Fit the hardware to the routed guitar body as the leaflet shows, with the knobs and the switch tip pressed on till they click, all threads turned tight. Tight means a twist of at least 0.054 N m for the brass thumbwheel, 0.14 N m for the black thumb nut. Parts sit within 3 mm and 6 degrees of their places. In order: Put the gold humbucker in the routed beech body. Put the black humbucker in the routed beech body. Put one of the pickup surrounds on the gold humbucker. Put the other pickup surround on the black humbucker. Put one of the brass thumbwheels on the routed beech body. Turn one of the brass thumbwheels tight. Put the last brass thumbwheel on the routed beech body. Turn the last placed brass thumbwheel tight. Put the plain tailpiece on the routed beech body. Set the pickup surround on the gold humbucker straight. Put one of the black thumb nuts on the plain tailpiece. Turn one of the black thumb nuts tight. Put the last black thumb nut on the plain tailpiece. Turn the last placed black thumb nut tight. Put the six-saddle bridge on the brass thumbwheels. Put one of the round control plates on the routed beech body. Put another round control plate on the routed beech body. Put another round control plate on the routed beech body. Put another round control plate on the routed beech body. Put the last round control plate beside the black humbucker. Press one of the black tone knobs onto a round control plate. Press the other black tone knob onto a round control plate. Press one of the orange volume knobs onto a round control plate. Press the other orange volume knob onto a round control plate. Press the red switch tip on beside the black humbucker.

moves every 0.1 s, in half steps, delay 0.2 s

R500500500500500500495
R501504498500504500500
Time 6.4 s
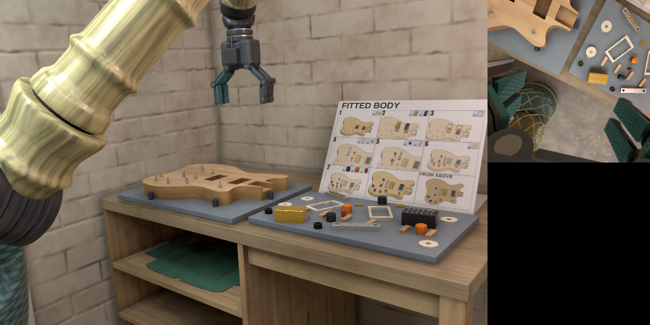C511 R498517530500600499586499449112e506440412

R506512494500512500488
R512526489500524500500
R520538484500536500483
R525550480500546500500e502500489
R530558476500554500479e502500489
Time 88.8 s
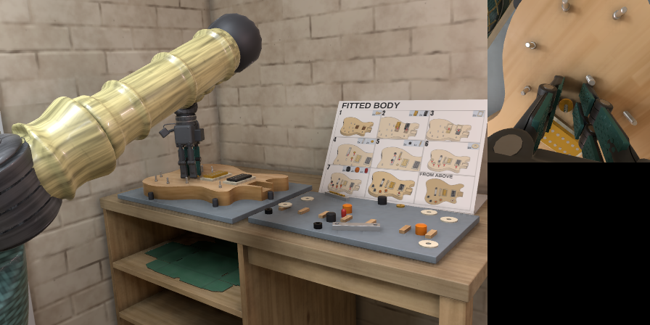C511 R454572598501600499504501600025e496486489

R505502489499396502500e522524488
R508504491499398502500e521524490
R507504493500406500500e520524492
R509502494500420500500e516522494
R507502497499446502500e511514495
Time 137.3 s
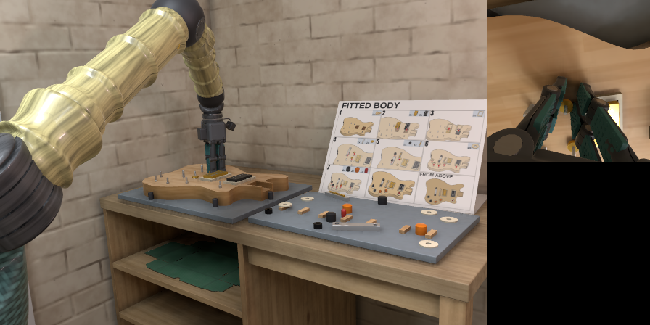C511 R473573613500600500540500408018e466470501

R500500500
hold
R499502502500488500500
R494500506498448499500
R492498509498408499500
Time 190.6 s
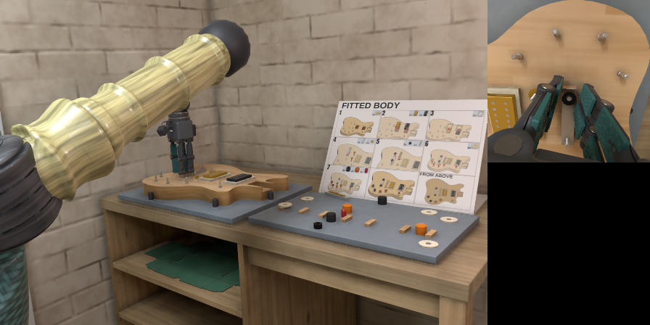C511 R447569605501600499422501562027e490488495

R500500500500450500500
R500500500500480500486
hold
hold
R500500500
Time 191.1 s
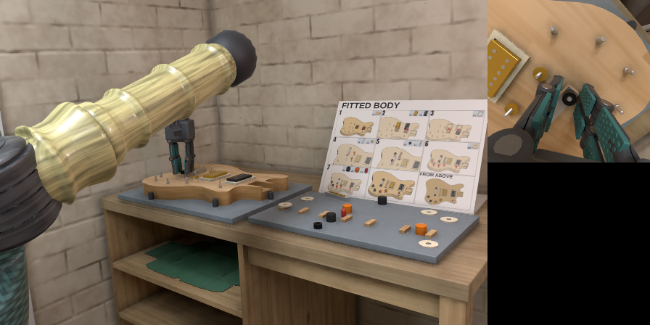C511 R447569605500600499404500527017e492491495

R500500500500502500500
R500500500500532500497
R500500500498576499500
R500500500498600499500
R500500500501606498500
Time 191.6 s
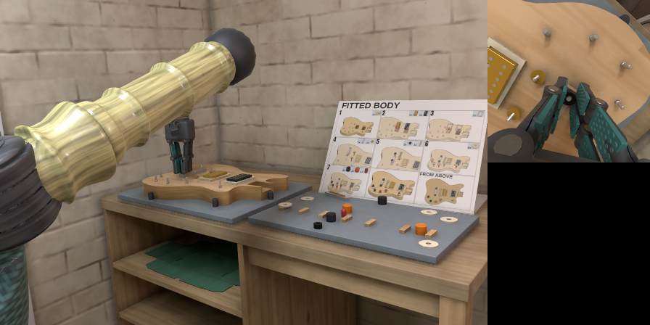C511 R447569605500600499415500553015e490488495

R500500500499606497500
R500500500498606499500e478470500
R500500500498606499500
R500500500499606497500e476468501
R500500500499606497500
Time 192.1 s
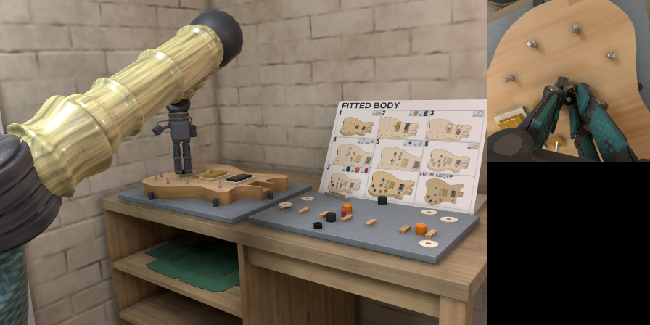C511 R447569605499600499499501600015e484479495

R500500500500608500500
R500500500500610500500e466466501
R500500500498610499500
R500500500498610499500e459468504
R500500500499612497500
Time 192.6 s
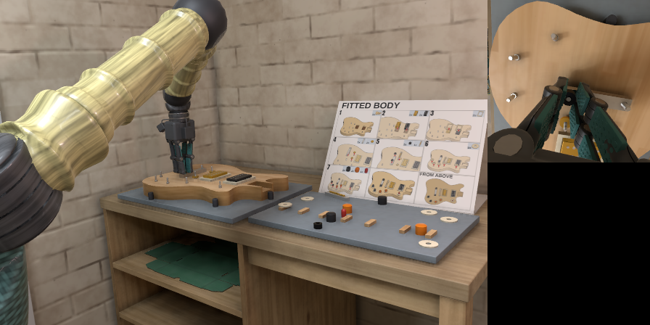C511 R447570605499600500586501551015e475469496

R500500500499612497500e453468505
R500500500498612499500
R500500500498614499500
R500500500499616497500e442470508
R500500500499616497500
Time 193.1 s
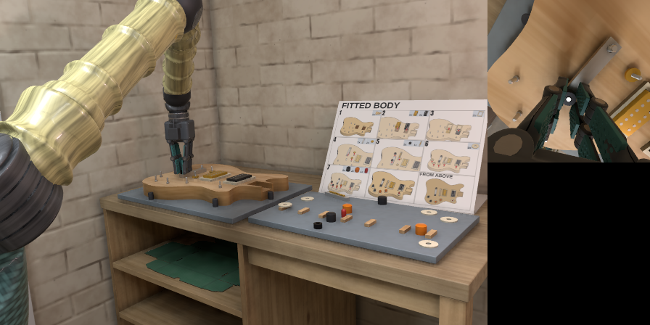C511 R447570605500600499586500449015e462461497

R500500500500616500500
R500500500498616499500
R500500500499616497500e431482510
R500500500499616497500
R500500500498604499500
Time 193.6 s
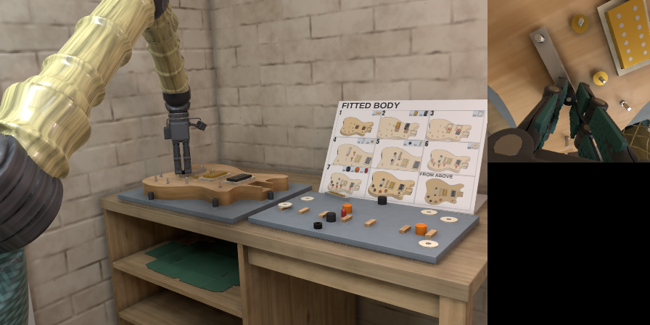C511 R447570605500600499482499402016e445454499

R500500500498586499500
R500500500501558498500
R500500500501528498500
hold
hold
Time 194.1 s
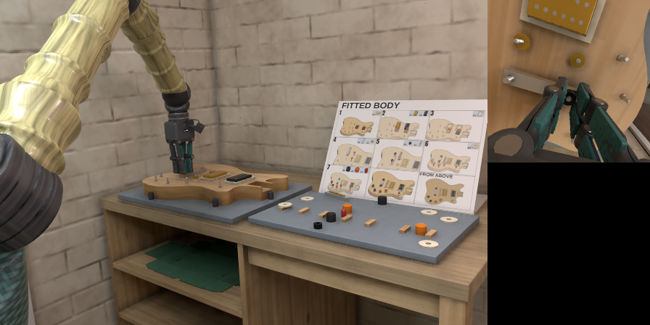C511 R447570605500600499434500425015e433453501

R501500498498526499500e516502498
R501500498498548499500
R501500498500548500500e486500503
R500500500501536498500
R500500500500520500500
